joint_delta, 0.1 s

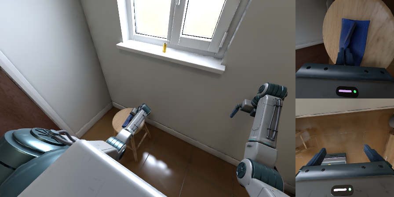R joints 48 0 68 0 -116 0, 725 -239 784, 0 0 -100, 0 -100 0, 110. L joints 22 9 57 -30 -84 9, 575 461 498, -9 61 -79, 11 -78 -62, 4. Torso joints 615. Camera 126 41 1329, 62 35 -70, 50 -87 0

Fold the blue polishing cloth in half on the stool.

L522462411358523567496
